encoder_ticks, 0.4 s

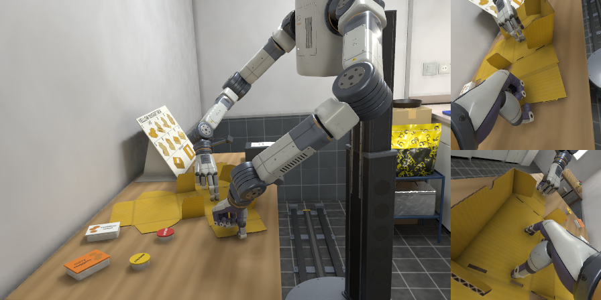R joints 45 25 -84 70 -89 39 119, 476 -34 815, 1 2 -100, 2 100 2, 95, tips 16 -9 124, 24 101 126, 7 100 124, -10 41 65, -21 40 59. L joints 34 50 -73 71 -64 38 94, 460 273 800, 0 -5 -100, -31 95 -5, 0, tips 15 -24 108, 20 -35 72, 6 -43 75, -10 -40 66, -21 -39 59. Torso joints 875. Base. Camera 633 1199 1275, -17 -96 -24, -98 19 -7
2560,2338,1097,2850,1031,2490,3397,95,16,-9,124,24,101,126,7,100,124,-10,41,65,-21,40,59,2434,2616,1223,2853,1320,2477,3122,0,15,-24,108,20,-35,72,6,-43,75,-10,-40,66,-21,-39,59,875,0,0,2048

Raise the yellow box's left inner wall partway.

2554,2328,1095,2824,1035,2494,3383,92,15,-6,124,24,102,125,7,101,125,-10,41,65,-21,40,59,2445,2636,1223,2901,1332,2479,3145,0,17,-27,106,20,-35,73,6,-43,75,-10,-40,66,-21,-39,60,874,0,0,2048
